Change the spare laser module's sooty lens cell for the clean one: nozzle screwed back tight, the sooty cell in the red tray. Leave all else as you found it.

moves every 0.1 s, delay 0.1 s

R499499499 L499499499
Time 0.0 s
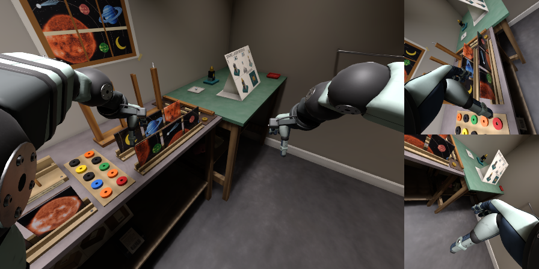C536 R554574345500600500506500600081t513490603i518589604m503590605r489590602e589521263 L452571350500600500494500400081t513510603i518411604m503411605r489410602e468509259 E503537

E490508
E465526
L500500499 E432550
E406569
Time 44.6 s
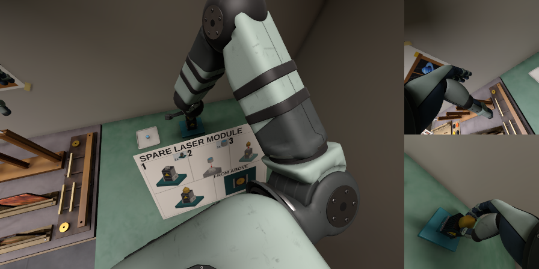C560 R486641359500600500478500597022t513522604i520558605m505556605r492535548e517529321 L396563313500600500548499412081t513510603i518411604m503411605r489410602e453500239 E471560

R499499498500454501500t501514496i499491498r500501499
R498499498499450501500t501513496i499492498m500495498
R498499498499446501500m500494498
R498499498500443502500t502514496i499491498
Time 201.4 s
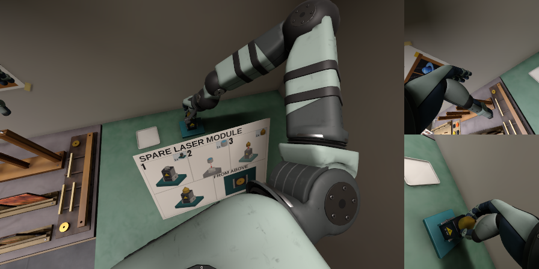C560 R486641359500600500455501589022t512521604i520556605m505555605r491536547e543540333 L396563313500600499548499412081t513510603i518411604m503411605r489410602e453500239 E471560

R499499498500547500500
R499499498500549500500
R499499498501552499500
R500500498501556498500e438509480
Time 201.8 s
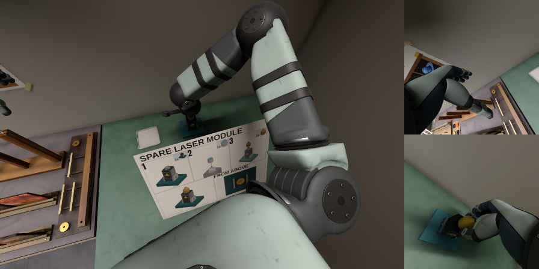C560 R487641359500600499525501597022t512521604i520556605m505555605r491536547e520543330 L396563313500600500548500412081t513510603i518411604m503411605r489410602e453500240 E471560

R500500498501559498500e439505472
R500499498501560499500e447512473
R501499498501560499500e456521477
R501500499500559499500e463530481
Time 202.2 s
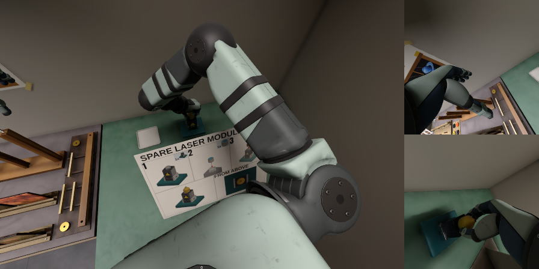C560 R487641358500600500590500544022t514521604i520557605m505555605r491536547e499547320 L396564313500600500548500412081t513510603i518411604m503411605r489410602e454500240 E471560

R500499499501544500500
R500499499501521500500
hold
hold
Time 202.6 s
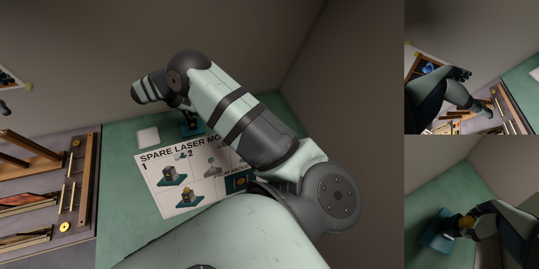C560 R486641358500600500600500505022t514521604i520557606m505555605r491536547e493554316 L396564313500600500548500412081t513510603i518411604m503411605r489410602e454500239 E471560

hold
hold
R502499500
R503500501t502517495i499490497
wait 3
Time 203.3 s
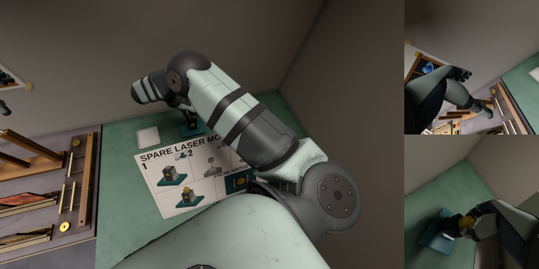C560 R487641358500600500600500506022t513521604i520557605m505555605r491536547e493554317 L396564313500600500548500412081t513510603i518411604m503411605r489410602e454500240 E471560

R502500500500496500500t501513497i499493498m500495498
R503500500500487500500t500504500i500498500m500499500
R503500501500469500500t500499500i500501500m500501500e507475497
R502500501500452501500
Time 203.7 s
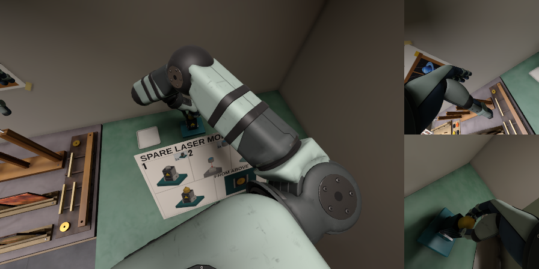C560 R487641359500600500596500528025t513519605i520557605m505555605r491536547e495548316 L396564313500600500548499412081t513510603i518411604m503411605r489410602e454500239 E471560

R502500500499443501500i500502500m500501500
R502499499499441501500t500501500i500502500m500501500
R502499499500441501500t499498500i500504500m500504500
R501499499500443501500t499495500i500505500m500507500r500499503
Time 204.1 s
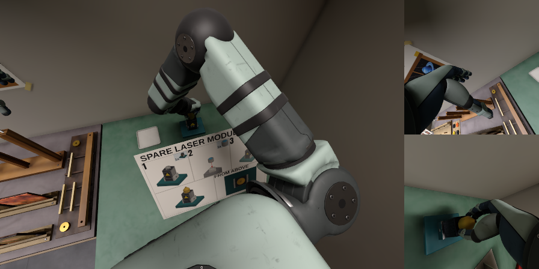C560 R487641359500600500541500591028t514517605i520559605m505557605r491536547e502534315 L396563313500600500548499412081t513510603i518411604m503411605r489410602e454500240 E471560

R500499499500446501500t499496500r500498505
R500499499500449501500t499499500m500504500r500498505
R500499500500452501500r500499505
R501499500499453501500
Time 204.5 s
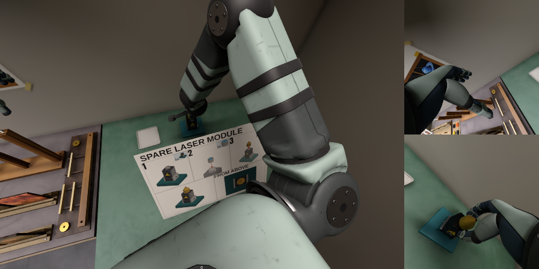C560 R487641359501600500466500594036t513515605i520563605m505563605r492534553e517528320 L396563313500600500548499412081t513510603i518411604m503411605r489410602e454500240 E471560

R500499500499452501500
R500499501500450501500r500500501
R500499501500447502500r500500501
R500499501499445502500
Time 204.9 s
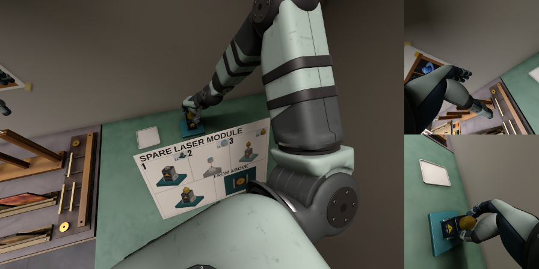C560 R486641359500600500412500547036t513515605i520563605m505564605r492534555e533531327 L396563313500600500548500412081t513510603i518411604m503411605r489410602e453500239 E471560

R500499501499442501500
R500500500500441501500
R500500500500441501500
R500500499500441500500
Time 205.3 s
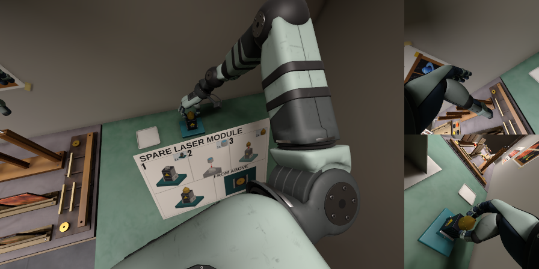C560 R486641359500600500407500464036t513515605i520563605m505564605r492534555e532542332 L396563313500600500548500412081t513510603i518411604m503411605r489410602e453500239 E471560

R500499499500444500500
R501499499500464500500
R502500499500486500500
R501499498
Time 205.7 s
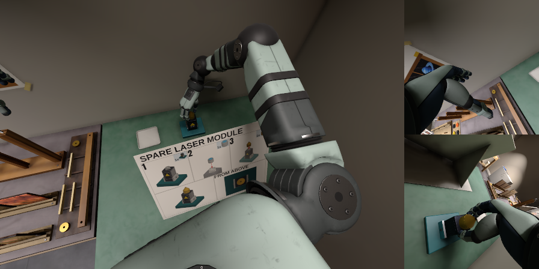C560 R487641359500600500440500420036t513515605i520563605m505564605r492534555e528552334 L396564313500600499548499412081t513510603i518411604m503411605r489410602e454500239 E471560

hold
hold
hold
R499500498
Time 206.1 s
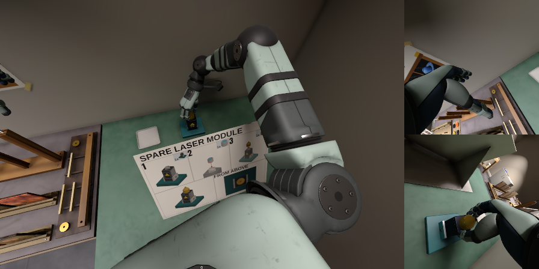C560 R487641360500600500440500420036t513515605i520563605m505564605r492534555e527552335 L396563313500600500548500412081t513510603i518411604m503411605r489410602e454500239 E471560

R498499497
hold
hold
hold
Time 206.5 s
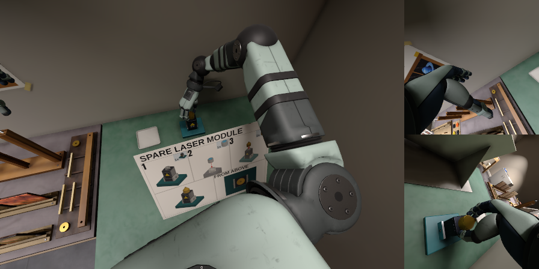C560 R486641359500600500439500420036t513515605i520563605m505564605r492534555e527552335 L396563313500600500548499412081t513510603i518411604m503411605r489410602e454500239 E471560

hold
Rt500504500i500497500m500497500
Rt500506500i500495500m500495500
Ri500495500m500495500
Rt500502500i500499500m500499500
Rt501507498i499496499m500497499r500500499
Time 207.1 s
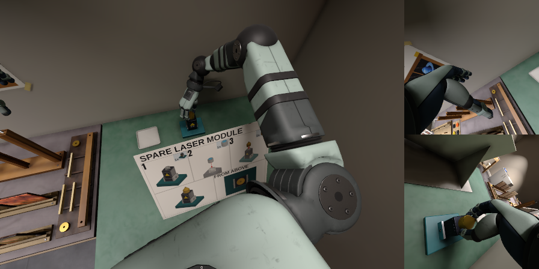C560 R486641359500600500439500420027t513520605i520560606m505559605r492534555e527552335 L396563313500600500548499412081t513510603i518411604m503411605r489410602e454500239 E471560

Rt501514496i499493498m500494498r500500497
R500499499500509500500t501509498i499495499m500496499
R499499497500532500500t500509498i499494499m500497499
R499499497500551499500t501511498i499493499m500496499r500500498
R500499497500558499500t501514497r500500498
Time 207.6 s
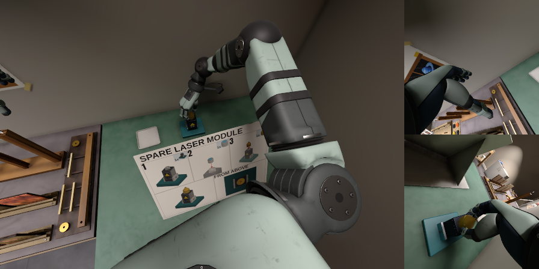C560 R486641359500600500424500435024t512521604i520558605m505557605r492534553e529548333 L396563313500600499548499412081t513510603i518411604m503411605r489410602e454500239 E471560

R500499497500560499500t503516495i499493498m500495498r500500498
R499499497500560499500t504518495i499493498r500500498e509474489
R499499497501558499500t505518495i499492498m500494498r500500498
R499499497501555499500t505519494r500501498
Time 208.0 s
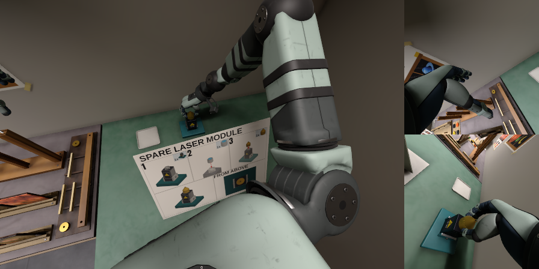C560 R486641359500600499404500527023t510522604i520557605m505556604r492534550e533532328 L396563313500600499548499412081t513510603i518411604m503411605r489410602e453500239 E471560

R499500497501552499500r500501498
R499500497500549499500
R499500497500547499500t505517495r500501499
R499500498501547499500t505515496r500501499
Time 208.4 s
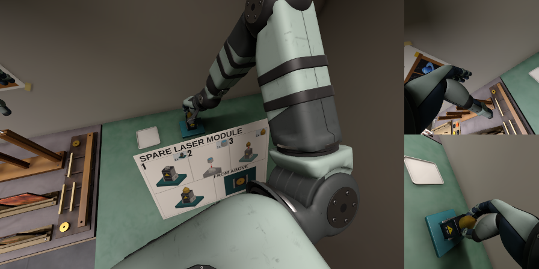C560 R487641359500600499448501586022t511523604i521558605m505557605r492535548e520528322 L396564313500600500548499412081t513510603i518411604m503411605r489410602e453500240 E471560

R499500498501548499500t505514496i498492498m500494498r500501499
R499500499501550499500t505513496m500495498
R499500499501555499500t504512497i498493498
R499500499501558499500t504513497m500496499
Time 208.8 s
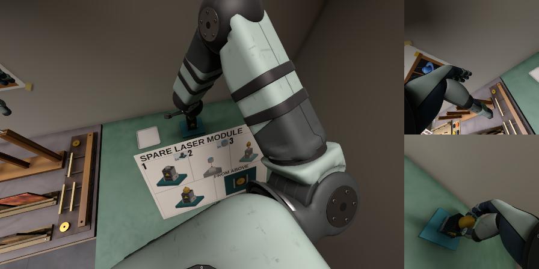C560 R487641359500600500518500598023t512522604i520558605m505556604r492536547e504533315 L396564313500600500548500412081t513510603i518411604m503411605r489410602e454500240 E471560

R499500500501559499500t504518495i498491498m500494498
R500500500500560499500t504520494
R500500499500561500500
R500500499501557500500
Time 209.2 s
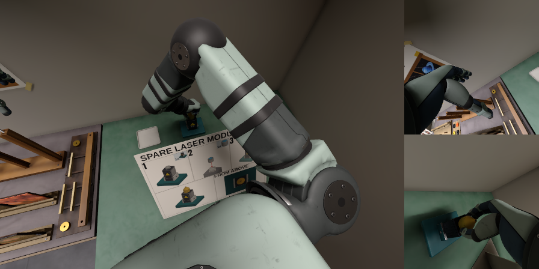C560 R487641359500600500587500550023t512521604i520557605m505556604r492536547e495546316 L396564313500600500548500412081t513510603i518411604m503411605r489410602e454500240 E471560

R500500499501536500500
R500500499500514500500t505518495
R501499499
Rt505515496i499492498m500495498
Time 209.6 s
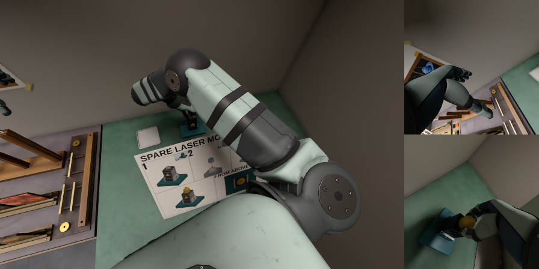C560 R486641358500600500600500509023t512522604i520558605m505556605r492536547e493553316 L396564313500600500548499412081t513510603i518411604m503411605r489410602e454500239 E471560

R501500499500499500500t503511497i499494498m500496498
R501500500500495500500t500504499i500498499m500499499
R501499500500488500500t499500500i500501500m500501500
R502499500499470501500t499499500
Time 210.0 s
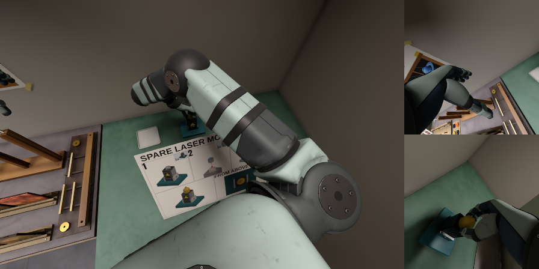C560 R486641358500600500599500514024t513521604i520559605m505557604r492536547e493551316 L396564313500600500548499412081t513510603i518411604m503411605r489410602e454500240 E471560

R502500500499452501500i500501500m500501500
R501500499500443501500t500500499m500501500
R501499498500442501500t500498500i500503500m500503500
R501499498499443501500t500495500i500504500m500506500r500499502
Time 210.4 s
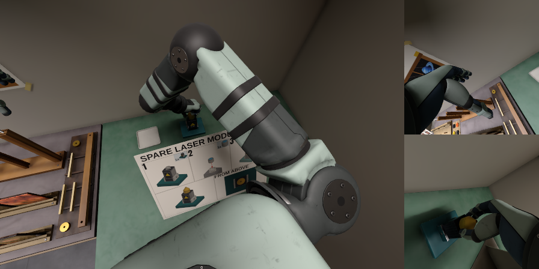C560 R486641359500600500566500575028t512519604i520560605m505559605r492536547e500537315 L396564313500600500548499412081t513510603i518411604m503411605r489410602e454500239 E471560

R500499499499443501500m500504500r500498505
R500499500500447501500t500497500r500498506
R500499500500450501500m500501501r500499505
R500499500500452501500r500500504
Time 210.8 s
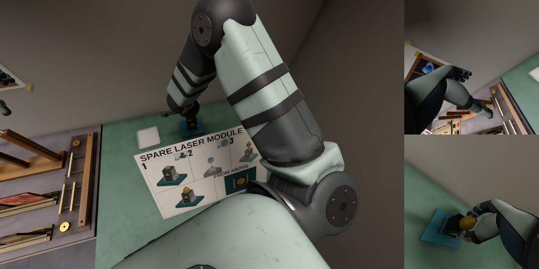C560 R486641358501600499490501600036t512515604i520563605m505563605r492534552e512529318 L396564313500600500548499412081t513510603i518411604m503411605r489410602e454500240 E471560

R501499500500453501500
R501499500500453502500
R500499500499450502500r500500501
R499499501499446501500
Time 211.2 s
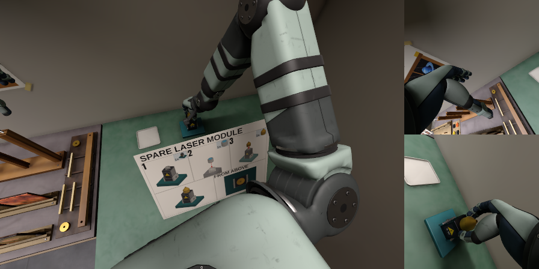C560 R486641358500600500428500570037t512515604i520563605m505564606r492534555e530530326 L396564313500600500548499412081t513510603i518411604m503411605r489410602e454500239 E471560

R499499501500443501500
R500500500500442501500
R501500500500441501500
R500499500500441501500
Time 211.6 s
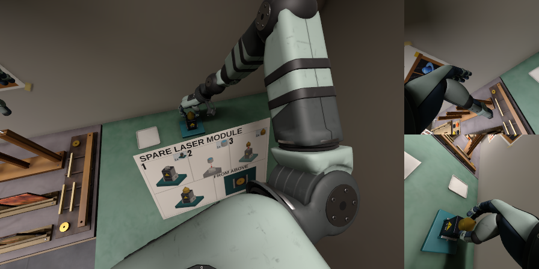C560 R486641359500600500400500493037t512515604i520563605m505564606r492534555e533539331 L396564313500600500548500412081t513510603i518411604m503411605r489410602e453500239 E471560

R500499499500441500500
R501500499500446500500
R501500499500466500500
hold
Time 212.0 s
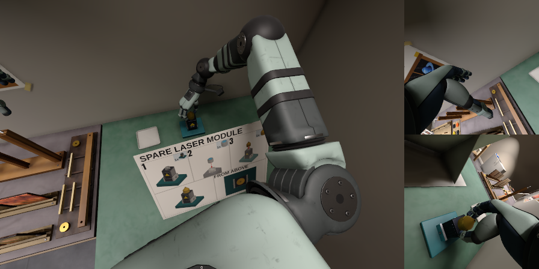C560 R486641359500600501436500423037t512515604i520563605m505564606r492534555e527552334 L396564313500600500548499412081t513510603i518411604m503411605r489410602e454500239 E471560

hold
hold
R500499498500500500500
hold
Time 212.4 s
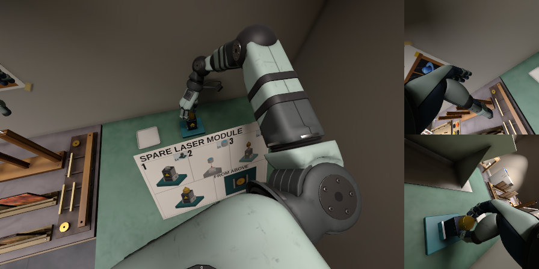C560 R486641359500600501439500420037t512515604i520563605m505564606r492534555e527552335 L396563313500600500548500412081t513510603i518411604m503411605r489410602e454500239 E471560

Rt500503500i500497500m500496500
Rt500505500i500495500m500494500
hold
Rt500504500i500496500m500496500
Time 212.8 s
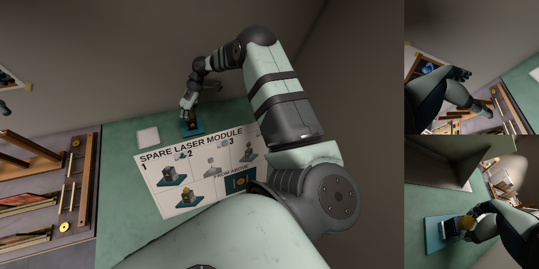C560 R486641359500600500440500420030t512518604i520560605m505560606r492534555e527552334 L396564313500600499548499412081t513510603i518411604m503411605r489410602e454500239 E471560

Rt500501500i500499500m500499500
Rt501505499i500497499m500497499
Rt501512497i499494498m500494497r500500498
Rt502519494i499491497m500491496
R500499498500513500500t502518495i499491498r500500497
R500499497500537499500i499490498m500492497
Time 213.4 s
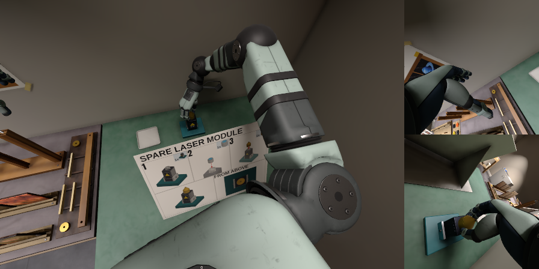C560 R486641359500600500438500422022t512522604i520557605m505556604r492534554e527550334 L396564313500600500548499412081t513510603i518411604m503411605r489410602e454500239 E471560

R501498496500553499500m500492498r500500498
R501499496500559500500t503518495m500493498r500500498e519467490
R500499496500560500500i498492498r500500498
R500499496500560499500
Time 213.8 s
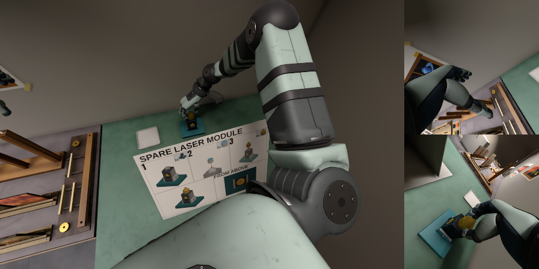C560 R486641359500600500401500488022t510521604i520556605m505555605r492534551e534536330 L396563313500600499548499412081t513510603i518411604m503411605r489410602e454500239 E471560

R500499496500557499500t506516496i499493498m500494498r500500498
R499500495500554499500t506514496i499494498r500501498
R499500495500552499500t506513497m500494498r500501498
R499500495500549499500r500501498
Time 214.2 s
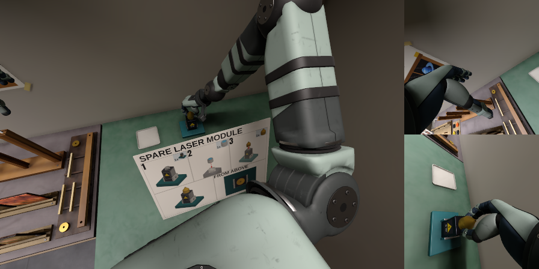C560 R486641359500600500424500565022t510522604i520557605m505556605r492534549e528529324 L396563313500600499548499412081t513510603i518411604m503411605r489410602e453500239 E471560

R499500496500546499500t506516496i499492498m500492497
R499500496500546499500t506517495i499490498r500501499
R498500496500548499500m500491497
R498500497501551499500
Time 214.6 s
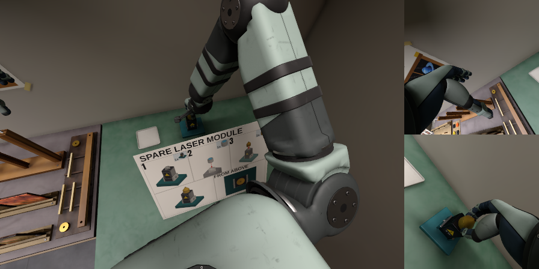C560 R487641359500600499483501599022t512522604i521558605m505556605r492536547e510529317 L396563313500600500548499412081t513510603i518411604m503411605r489410602e454500239 E471560

R498500498501555499500t505516495i498490497m500492497
R498500498501559499500t504514496i498491498m500493498
R498500499501560499500t504512497i498492498m500495498
R498500499500561500500i498493498
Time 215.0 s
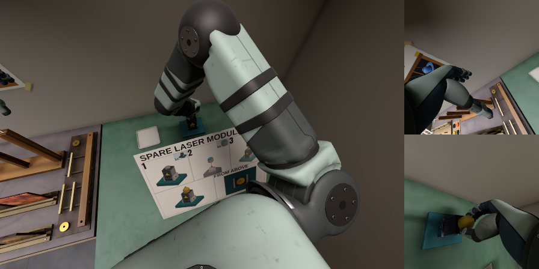C560 R487641359500600500561500579022t512522604i520557605m505556605r492536547e498539315 L396563313500600500548500412081t513510603i518411604m503411605r489410602e454500240 E471560

R499500499500560500500t504512497
R499500499500553500500
R499500498500531500500t504515496i499492498m500494498
R499500498500511500500t504518495i499491498m500493498
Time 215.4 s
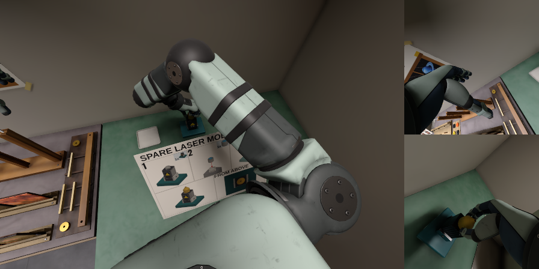C560 R486641358500600500599500513023t513521604i519557605m505556605r492536547e493552316 L396563313500600500548500412081t513510603i518411604m503411605r489410602e454500240 E471560

Ri499490497m500492497
hold
R500500500500498500500t502511497i499493498m500495498
R500500500500494500500t500503500i500498500m500499500
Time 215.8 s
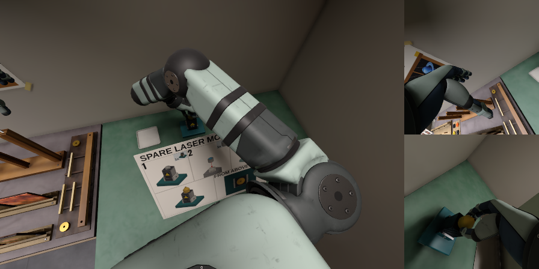C560 R486641358500600500600500509022t513522604i520558605m505556605r492536547e492553316 L396563313500600500548500412081t513510603i518411604m503411605r489410602e454500240 E471560

R501500500500485500500t500499500i500501500m500501500
R501500500500466501500
R501500500500449501500t500499500i500501500m500501500
R501499499500442501500m500501500
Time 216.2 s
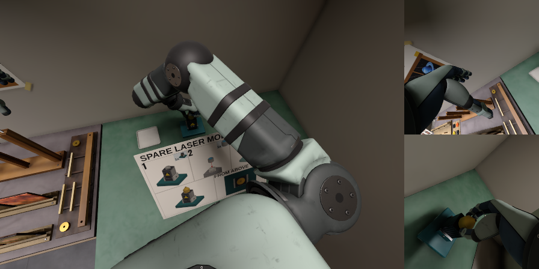C560 R486641358500600500590500544026t513520604i520559605m505558605r492536547e496543315 L396563313500600500548499412081t513510603i518411604m503411605r489410602e454500239 E471560

R501499498499442501500t499497500i500504500m500503500
R501499498499443501500t499496500i500504500m500506500r500499503
R500499499500444501500m500506500r500499504
R500499500500448501500r500499504
